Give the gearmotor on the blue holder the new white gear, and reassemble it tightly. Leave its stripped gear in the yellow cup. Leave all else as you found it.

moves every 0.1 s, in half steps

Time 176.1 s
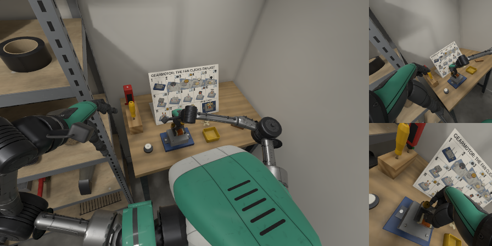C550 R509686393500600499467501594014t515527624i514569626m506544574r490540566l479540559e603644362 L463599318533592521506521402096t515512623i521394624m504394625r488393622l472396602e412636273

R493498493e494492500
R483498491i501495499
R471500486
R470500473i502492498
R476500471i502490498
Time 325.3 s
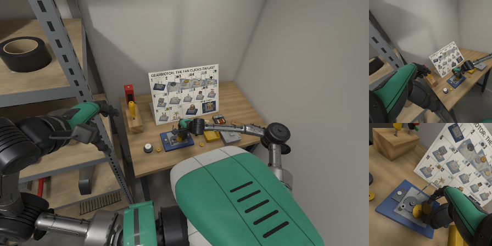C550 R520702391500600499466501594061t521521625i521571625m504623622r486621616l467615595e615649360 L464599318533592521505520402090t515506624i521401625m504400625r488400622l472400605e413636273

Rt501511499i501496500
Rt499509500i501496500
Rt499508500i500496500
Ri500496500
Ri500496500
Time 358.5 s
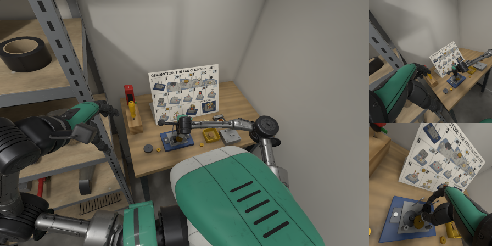C550 R515693392501600506504494600050t520530625i523567627m504623622r486621616l467615595e600642362 L464599318533592521505520402090t515506624i521401625m504400625r488400622l472400605e413635272

hold
R499502499
hold
R501500499
R503500500
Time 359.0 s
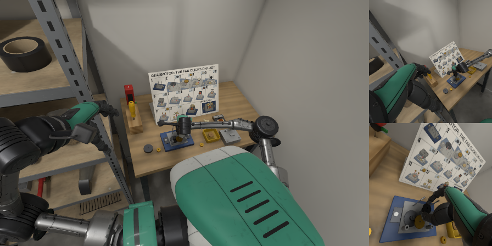C550 R515693392501600506504494600050t520530625i523567627m504623622r486621616l467615595e599642362 L464599318533592521505520402090t515506624i521401625m504400625r488400622l472400605e413635272

R504500502
hold
R500500500
hold
hold
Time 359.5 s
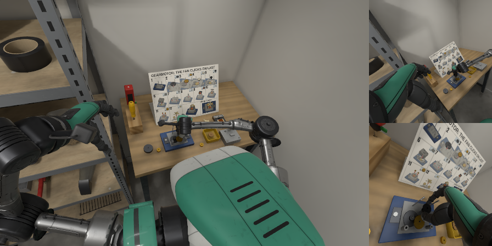C550 R515693392501600506504494600050t520530625i523567627m504623622r486621616l467615595e600643362 L464599318533592521505520402090t515506624i521401625m504400625r488400622l472400605e413635272

R500502500
hold
R500502500
hold
hold
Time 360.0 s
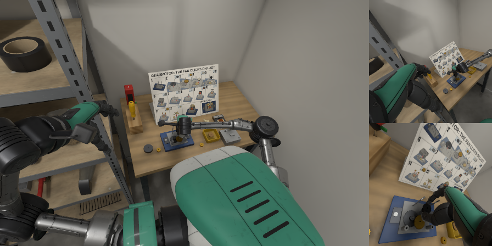C550 R515694392501600506504494600050t520530625i523567627m504623622r486621616l467615595e600643362 L464599318533592521505520402090t515506624i521401625m504400625r488400622l472400605e412635272

hold
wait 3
R500502500
R500506500
hold
hold
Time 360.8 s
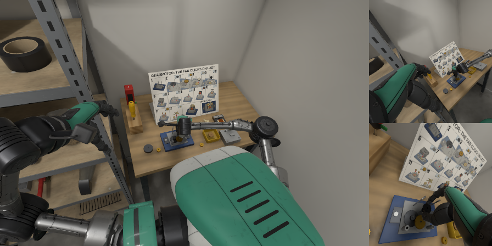C550 R515695392501600506504494600050t520530625i523567627m504623622r486621616l467615595e600643362 L464599318533592521505520402090t515506624i521401625m504400625r488400622l472400605e412635272

hold
hold
hold
R500508500
R501516499
R500522497
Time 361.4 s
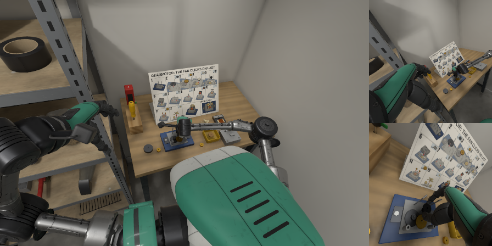C550 R515697392501600506504494600050t520530625i523567627m504623622r486621616l467615595e600644363 L464599318533592521505520402090t515506624i521401625m504400625r488400622l472400605e412635272

R500520500
R499514499
hold
hold
hold
Rt503489499i500504500
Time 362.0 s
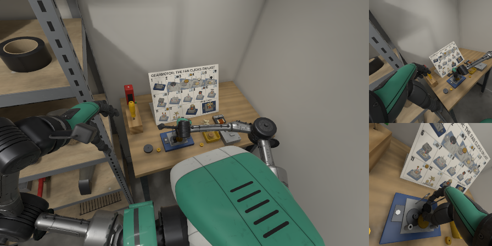C550 R515699392501600506504494600050t520530625i523567627m504623622r486621616l467615595e599646363 L464599318533592521505520402090t515506624i521401625m504400625r488400622l472400605e413635272

Rt505489499i500506500
Rt507488499
Rt500493500
Rt497499500i499500499
Rt495503500
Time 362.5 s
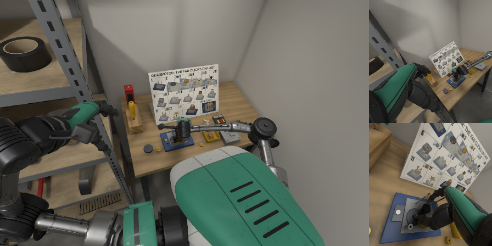C550 R515699392501600506504494600066t524517624i522573626m504623622r486621616l467615595e599646363 L464599318533592521505520402090t515506624i521401625m504400625r488400622l472400605e412635272

hold
hold
hold
hold
R501474501
R501450501
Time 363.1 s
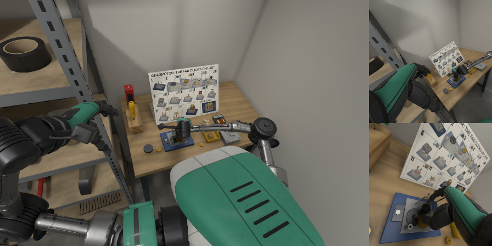C550 R515698392501600506504494600062t521521624i522572626m504623622r486621616l467615595e599645363 L464599318533592521505520402090t515506624i521401625m504400625r488400622l472400605e412635272

R500434500e502464496
R500434497
R500438497
R500452500
R500470500
